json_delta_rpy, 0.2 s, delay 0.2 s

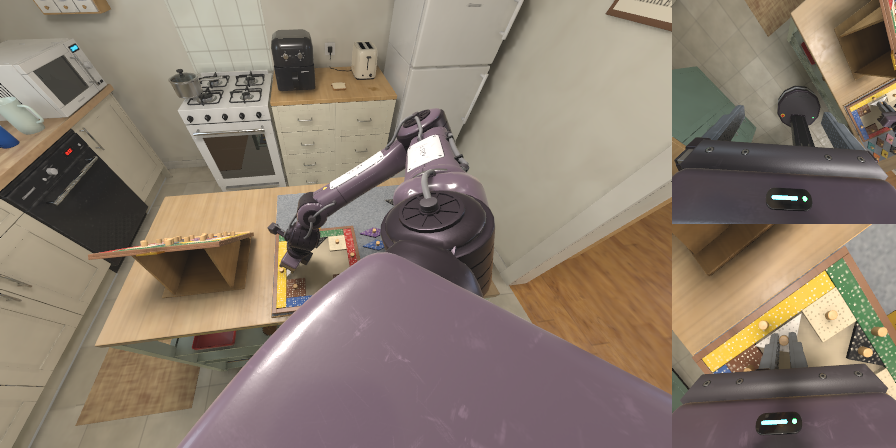R 407 -278 56, 33 6 -94, 17 -98 0, 13. L 510 223 452, 0 0 -100, 0 -100 0, 110. Base. Head -57 52. Camera 96 -64 719, 33 -51 -79, -84 -54 0

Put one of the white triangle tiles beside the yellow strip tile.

{"right": {"position": {"x": 1.4, "y": 0.4, "z": -5.2}, "grip": 0.07}}
